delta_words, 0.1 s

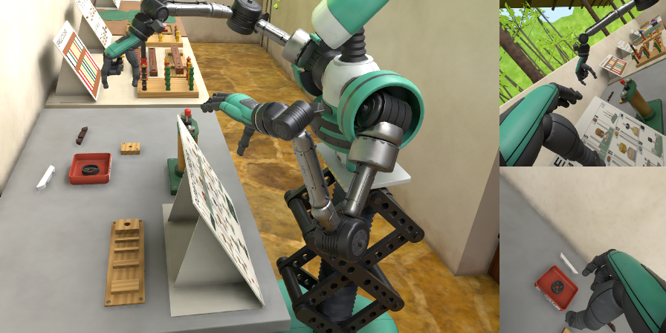R -332 435 1294, -1 100 -3, -90 -2 -43, 43, tips 15 7 125, 15 86 126, 6 43 74, -10 40 66, -21 40 59. L -20 419 982, -40 80 45, 53 60 -59, 96, tips 15 12 123, 21 -106 124, 4 -106 125, -13 -107 122, -28 -104 102. Base. Camera 1536, 3 46 89, 100 -7 0

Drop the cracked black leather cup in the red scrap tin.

R right 8 up 7 away 1 tipaway 1 tipright 1 open 1t500500500i500500500m500500500r500500500l500500499 L right 0 B500500500
